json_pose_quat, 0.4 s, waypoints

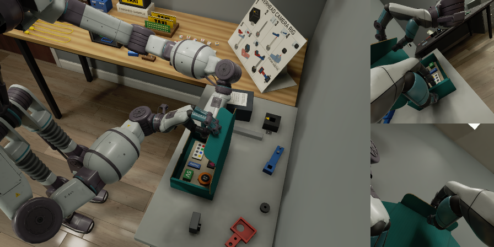R 761 22 236, 94 -10 -32, 32 -3 95, 18, tips 22 41 153, 29 79 154, 6 79 154. L 727 143 63, -1 -17 -98, 8 98 -17, 21, tips 21 -37 153, 30 -79 155, 5 -78 155. Base. Camera 833 -576 1008, -17 61 -78, 96 27 0
{"right": {"position": [0.761, 0.022, 0.236], "rotation": [0.431, 0.604, 0.545, 0.390], "gripper": 0.018, "thumb": [0.022, 0.041, 0.153], "index": [0.029, 0.079, 0.154], "middle": [0.006, 0.079, 0.154]}, "left": {"position": [0.727, 0.143, 0.063], "rotation": [0.002, -0.038, -0.995, 0.087], "gripper": 0.021, "thumb": [0.021, -0.037, 0.153], "index": [0.030, -0.079, 0.155], "middle": [0.005, -0.078, 0.155]}, "base": [0.000, 0.000, 0.000]}

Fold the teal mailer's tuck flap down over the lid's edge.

{"right": {"position": [0.759, 0.022, 0.237], "gripper": 0.023, "thumb": [0.022, 0.037, 0.153], "index": [0.030, 0.079, 0.155], "middle": [0.006, 0.081, 0.154]}, "left": {"position": [0.728, 0.143, 0.065], "gripper": 0.020, "thumb": [0.021, -0.038, 0.153]}}
